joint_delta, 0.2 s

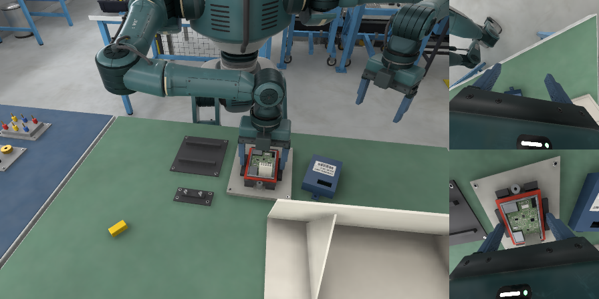R joints 82 13 -94 95 -99 85 -83, 413 14 885, 1 0 -100, 25 97 0, 88. L joints 91 79 -90 129 -89 91 -5, 335 314 968, -1 0 -100, 82 58 -1, 91. Torso joints 393. Base. Camera 910 -93 1400, -73 2 -68, 6 100 -3

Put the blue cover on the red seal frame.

R513504510508513511501500 L495475499491495496531500 B500500500
